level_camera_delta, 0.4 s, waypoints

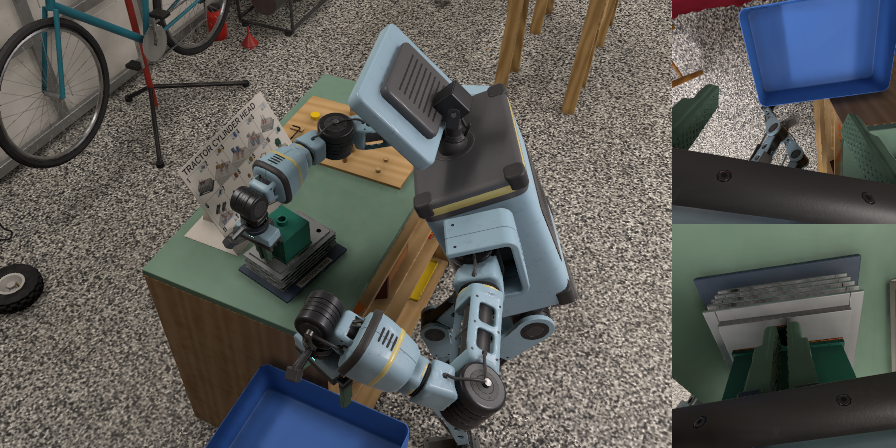R -234 1298 1201, 8 99 9, -82 1 58, 8. L -62 1142 714, 0 100 0, -66 0 75, 110. Base. Camera 1399, -3 70 71, 100 4 0

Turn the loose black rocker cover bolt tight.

R498500502506580508492 L500500500 B500500500
